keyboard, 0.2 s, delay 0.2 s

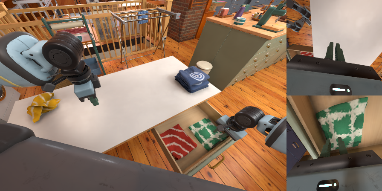R 429 578 200, -1 100 2, -46 -2 89, 24. L -197 329 245, -2 100 0, -40 0 92, 8. Base. Head 12 50. Camera 1318, 0 77 64, 100 0 0

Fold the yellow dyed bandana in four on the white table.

R> a2 r18
